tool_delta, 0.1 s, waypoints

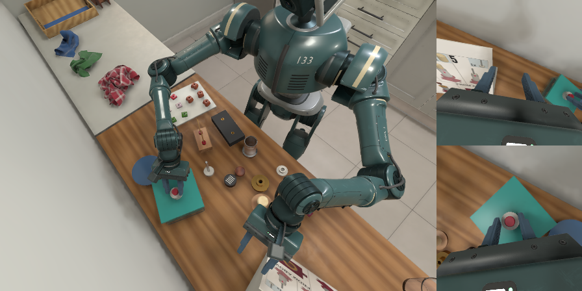R -203 744 235, -7 89 -45, -99 0 15, 37. L 43 586 22, -39 78 -49, -78 0 63, 57. Base. Camera 866, -6 88 48, 100 7 0

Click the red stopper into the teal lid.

R507500486501500500500 L500499501500500500500 B500500500
